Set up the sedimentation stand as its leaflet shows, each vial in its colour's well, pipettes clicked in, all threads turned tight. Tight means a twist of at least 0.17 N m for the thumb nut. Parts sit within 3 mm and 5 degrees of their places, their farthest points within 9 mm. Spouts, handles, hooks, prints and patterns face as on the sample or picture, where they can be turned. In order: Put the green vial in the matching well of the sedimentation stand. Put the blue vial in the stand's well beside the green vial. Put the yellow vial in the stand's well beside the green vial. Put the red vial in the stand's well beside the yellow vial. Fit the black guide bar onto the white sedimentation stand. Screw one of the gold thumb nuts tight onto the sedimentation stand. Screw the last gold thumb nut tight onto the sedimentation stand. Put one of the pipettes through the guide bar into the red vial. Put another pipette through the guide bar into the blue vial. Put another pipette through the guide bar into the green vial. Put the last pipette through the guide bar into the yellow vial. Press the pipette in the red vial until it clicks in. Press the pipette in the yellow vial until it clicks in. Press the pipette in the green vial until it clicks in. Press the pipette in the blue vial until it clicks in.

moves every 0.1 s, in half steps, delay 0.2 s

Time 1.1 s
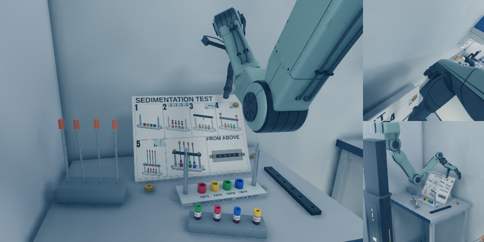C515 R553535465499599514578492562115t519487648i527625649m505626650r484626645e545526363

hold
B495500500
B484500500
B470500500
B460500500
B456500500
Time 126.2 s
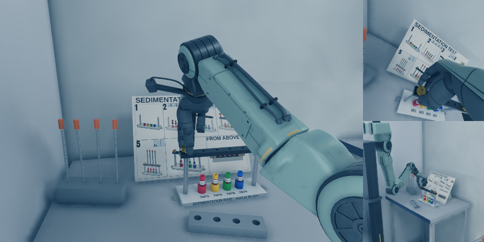C515 R505561398500600500502500600026t513533648i533578650m507579649r487551568e552540303

R445458496503486483500m501499500r500500505
R456472497503490488500r500500503
hold
hold
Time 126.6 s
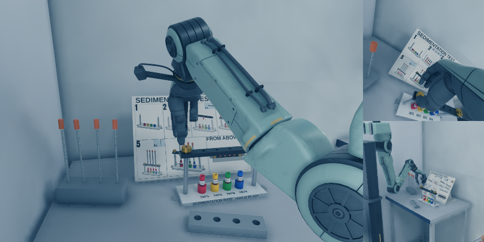C515 R500554398505600501498499600033t519530648i531582650m508582650r487549577e547538308

hold
R502498499
Ri500501500
Rt500496502i499507502m499496497
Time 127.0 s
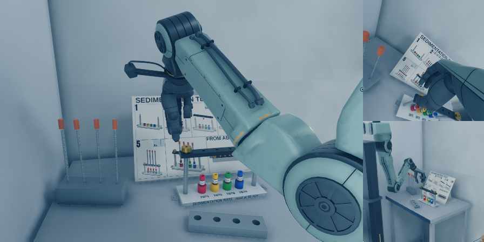C515 R497552398509600502495498600032t519530648i531581650m508582650r487549579e545538309

Rt500483503i496521503m498480484
Rt501469502i494532501m499472463
Rt501465498i494533497m500479452
Rt501474496i493521495m501492462
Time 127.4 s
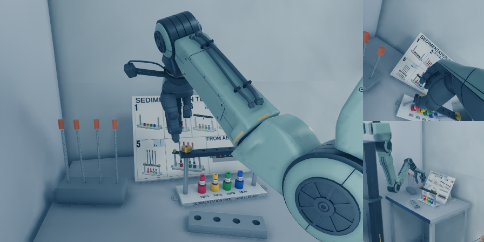C515 R496551398508600502495498600036t519527649i530587651m508578647r487549579e545538309

Rt500487497
Rm501500492
hold
R497500499t500503501i499500500
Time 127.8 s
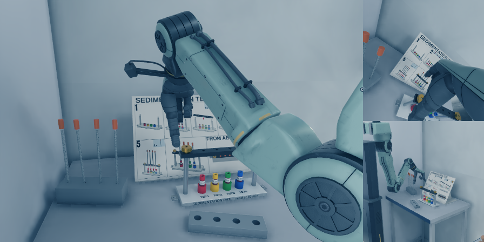C515 R497551398508600502495498600079t520489648i522622650m507552594r487549579e545538309

R484496499502496495500t500507501i499497500
R470490499502492490500t500510501i500493500
R465488497504490489500t500510500i500491499
R464490495504490489500t500510500i500491500
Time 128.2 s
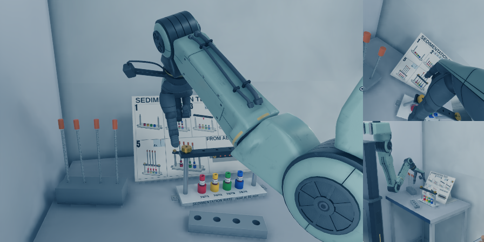C515 R495551398510599503493498600076t520491648i519618650m508552590r487549579e544538310

R465488497504492489500t500510500i500491500
R465486497502492490500t500510500i500490500
R465486497504490489500t500511500i500489500
R465488497505490491500t500511500i500489500
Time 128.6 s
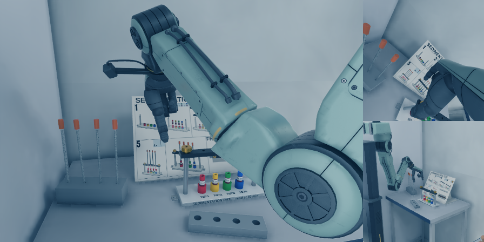C515 R488548397518598506486496599056t520504649i520606650m508552590r487549579e539536312

R465488497505492491500t500510500i500489500
R465486497505492491500t500510500i500490500
R465486497505490491500t500509500i500494500
R465484497505490491500t500510500i500495500
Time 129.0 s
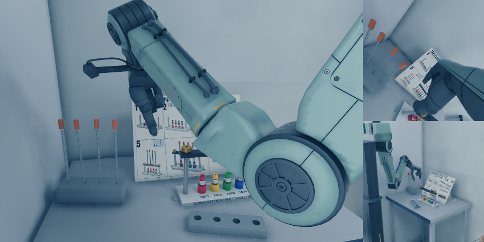C515 R480545397525596511479494598035t520518649i520592650m508552589r487549579e533534313

R465486497505492491500t500501499i500495499
R465486497506492490500t501511498i502484497m500500498r500500498
R467486496506492490500t500501500i500498500m499500500r500500501
R467486496505492491500t500499501m500500501r500500501
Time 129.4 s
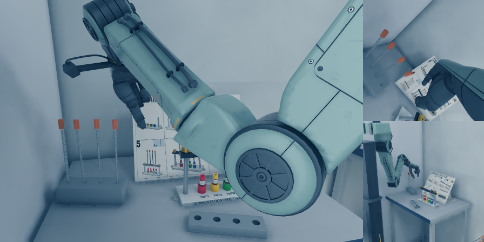C515 R473542396531594516472493596021t520528649i520584650m508552589r487549579e527531314

R470486497505492493500t500508499i501494499m500500499r500500499
R474488497504492494500t500501500i500502500m500500501r500500501
R474490497504492494500m500500501r500500501
R474490497505494493500t499496501i499506501r500500501
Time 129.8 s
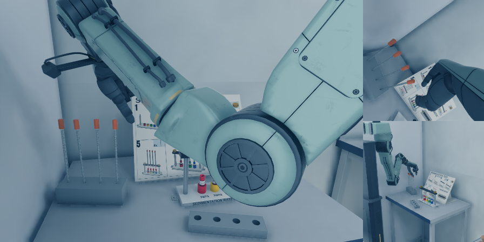C515 R466539396536591521466491594017t520530649i520580650m508552589r487549580e522529314

R479494497504494494500
R483496497503494496500
R488500499503496496500
R491504500
